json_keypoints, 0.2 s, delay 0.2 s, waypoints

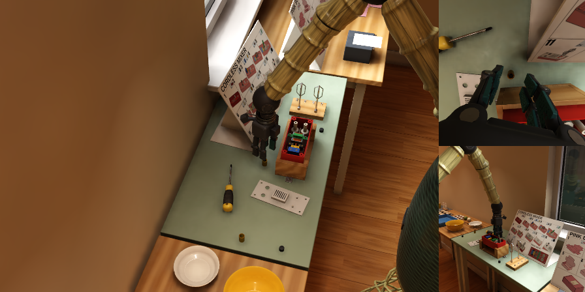R 681 -219 82, 1 -1 -100, -22 -98 1, 45. Base. Camera 286 888 1393, 31 -60 -74, -91 -42 -4
{"arm": {"points": [680.4, -217.3, 202.1, 688.4, -187.0, 81.8, 674.2, -250.5, 82.5]}, "base": [0.0, 0.0, 0.000]}

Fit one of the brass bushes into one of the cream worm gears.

{"arm": {"points": [677.9, -215.4, 186.6, 686.1, -184.7, 66.4, 671.8, -248.2, 66.8]}, "base": [-0.1, 0.0, 0.000]}
